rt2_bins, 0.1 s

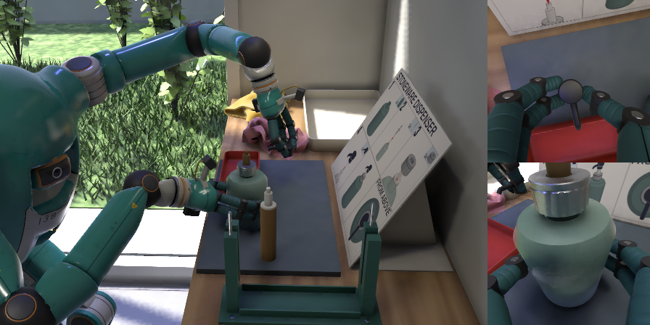R 559 62 68, 63 68 -38, 73 -69 0, 78, tips 0 -50 145, 12 45 146, -12 46 147. L 601 262 100, 33 -1 -94, -1 -100 1, 17, tips 0 22 145, 12 -15 146, -12 -10 146. Base. Camera 857 -875 651, -27 85 -45, 96 30 -2

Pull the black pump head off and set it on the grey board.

0 128 128 128 128 128 128 127 128 128 128 128 128 128 128 128 128 128 128 113 128 128 128 250 128 128 128 128 128 128 128 128 128 128 128 128
